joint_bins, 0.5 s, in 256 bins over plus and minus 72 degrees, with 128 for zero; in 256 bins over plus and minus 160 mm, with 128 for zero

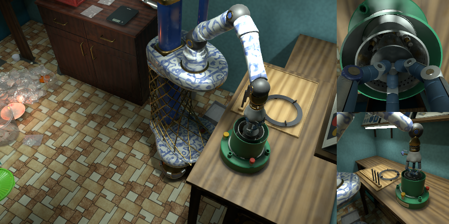R joints -6 37 -28 89 23 57 -20, 571 -111 208, 5 3 -100, 99 -16 5, 8, tips 0 -11 146, 10 5 146, -11 6 146. Torso joints 587. Base. Camera 1014 -939 1340, -51 40 -76, 62 78 0

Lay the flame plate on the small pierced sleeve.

128 128 128 128 128 128 128 23 128 114 134 145 138 138 110 139 138 128 128 128 128
